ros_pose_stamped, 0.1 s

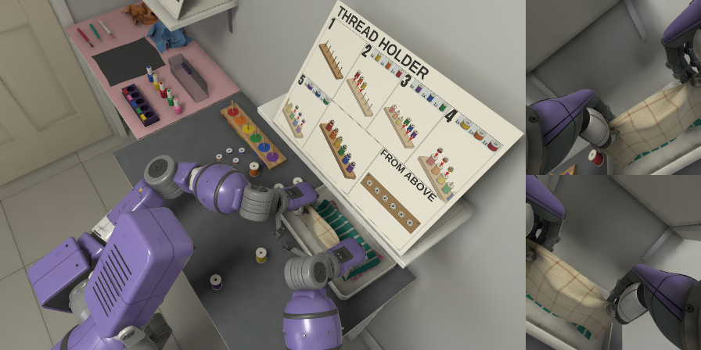R 676 -192 137, 28 -3 -96, 96 -9 28, 0, tips 16 42 122, 21 56 124, 4 58 125, -12 54 122. L 692 -26 137, 28 -3 -96, -96 9 -28, 0, tips 16 -42 122, 21 -56 125, 4 -56 124, -12 -52 122. Base. Camera 274 -368 1081, 34 45 -83, 79 -61 0
right_pose: {position: {x: 0.6763, y: -0.1925, z: 0.1367}, orientation: {x: 0.732, y: 0.667, z: 0.094, w: 0.104}}
right_gripper: {position: 0.0004}
right_thumb: {thumb_x: 0.0158, thumb_y: 0.0418, thumb_z: 0.1223}
right_index: {index_x: 0.0213, index_y: 0.0563, index_z: 0.1240}
right_middle: {middle_x: 0.0043, middle_y: 0.0581, middle_z: 0.1245}
right_ring: {ring_x: -0.0124, ring_y: 0.0544, ring_z: 0.1219}
left_pose: {position: {x: 0.6918, y: -0.0263, z: 0.1371}, orientation: {x: -0.667, y: 0.732, z: -0.104, w: 0.095}}
left_gripper: {position: 0.0000}
left_thumb: {thumb_x: 0.0156, thumb_y: -0.0422, thumb_z: 0.1225}
left_index: {index_x: 0.0208, index_y: -0.0561, index_z: 0.1246}
left_middle: {middle_x: 0.0038, middle_y: -0.0557, middle_z: 0.1242}
left_ring: {ring_x: -0.0123, ring_y: -0.0524, ring_z: 0.1217}
base: {forward: 0.0000, left: 0.0000, turn_left: 0.000}

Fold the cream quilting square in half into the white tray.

right_pose: {position: {x: 0.6763, y: -0.1926, z: 0.1370}, orientation: {x: 0.732, y: 0.667, z: 0.094, w: 0.104}}
right_gripper: {position: 0.0000}
right_thumb: {thumb_x: 0.0157, thumb_y: 0.0456, thumb_z: 0.1213}
right_index: {index_x: 0.0211, index_y: 0.0532, index_z: 0.1230}
right_middle: {middle_x: 0.0044, middle_y: 0.0570, middle_z: 0.1242}
right_ring: {ring_x: -0.0124, ring_y: 0.0552, ring_z: 0.1219}
left_pose: {position: {x: 0.6919, y: -0.0262, z: 0.1372}, orientation: {x: -0.667, y: 0.731, z: -0.104, w: 0.094}}
left_gripper: {position: 0.0001}
left_thumb: {thumb_x: 0.0160, thumb_y: -0.0472, thumb_z: 0.1208}
left_index: {index_x: 0.0208, index_y: -0.0516, index_z: 0.1231}
left_middle: {middle_x: 0.0039, middle_y: -0.0549, middle_z: 0.1239}
left_ring: {ring_x: -0.0123, ring_y: -0.0530, ring_z: 0.1217}
